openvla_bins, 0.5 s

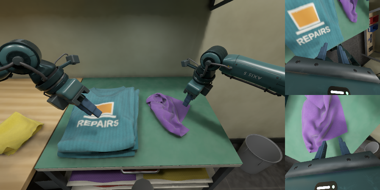R 193 22 581, -11 64 76, 67 -52 53, 38. L -147 50 415, 47 62 63, 77 5 -63, 32. Base. Head 0 40. Camera 1282, 0 -77 -64

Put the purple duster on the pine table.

158 115 153 129 140 150 89 128 128 128 128 128 128 74 128 128 128 128 128
